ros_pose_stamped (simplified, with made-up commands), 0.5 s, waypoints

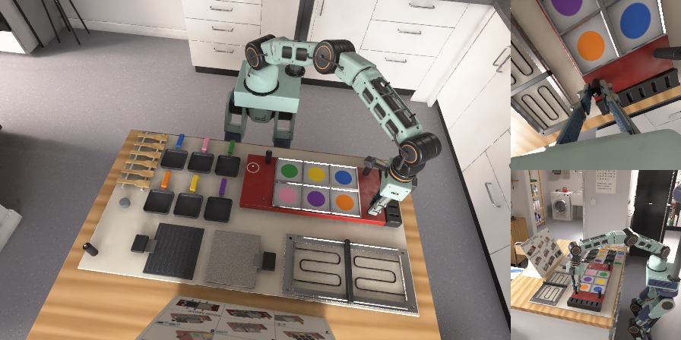R 552 420 88, 0 0 -100, -98 19 0, 21. Base. Camera 1036 79 892, -57 -5 -82, -13 99 4
pose: {position: {x: 0.5515, y: 0.4200, z: 0.0880}, orientation: {x: 0.635, y: -0.772, z: 0.000, w: 0.001}}
gripper: {position: 0.0208}
base: {forward: 0.0000, left: 0.0000, turn_left: 0.000}

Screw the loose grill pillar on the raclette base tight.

pose: {position: {x: 0.5510, y: 0.4204, z: 0.0866}, orientation: {x: 0.696, y: -0.718, z: 0.000, w: 0.001}}
gripper: {position: 0.0358}
base: {forward: -0.0001, left: -0.0002, turn_left: 0.000}
